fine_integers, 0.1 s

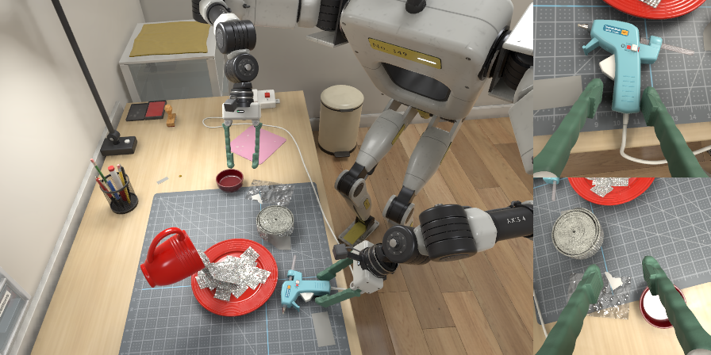R 639 -194 144, 44 35 -83, 62 -78 0, 50. L 745 166 24, 33 -49 -80, -84 -55 -1, 48. Camera 1135 388 837, -50 -50 -70, -67 74 -5
63861,-19358,14419,-26774,-9308,-8140,5030,74458,16643,2438,24046,-13023,7951,4778

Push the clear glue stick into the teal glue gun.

63865,-19341,14426,-26772,-9309,-8142,5030,74350,16738,3038,24059,-13023,7943,4778
